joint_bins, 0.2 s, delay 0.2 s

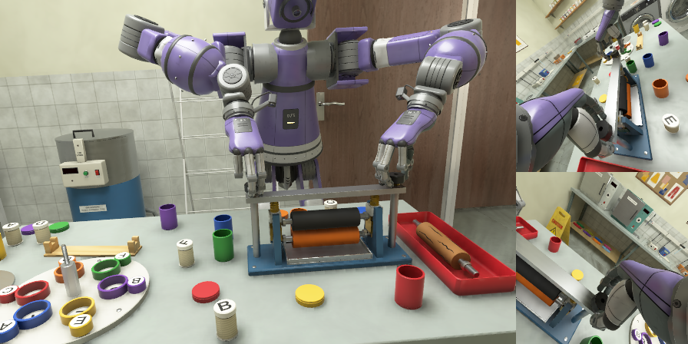R joints 133 45 -125 113 55 -51 79, 533 -151 975, 0 -1 -100, 99 10 0, 44, tips 14 17 124, 24 76 125, 6 77 125, -10 40 66. L joints 122 50 -112 97 107 -39 -22, 534 142 973, 0 1 -100, -51 86 1, 44, tips 15 -17 125, 24 -76 125, 6 -77 125, -10 -40 66. Torso joints 456. Base. Camera 1190 -167 1190, -96 4 -28, 6 100 -5

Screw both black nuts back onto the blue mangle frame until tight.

134 129 119 115 182 157 40 118 128 128 128 128 128 128 128 128 128 128 128 128 116 132 147 143 66 103 217 119 128 128 128 128 128 128 128 128 128 128 128 128 127 128 128 128
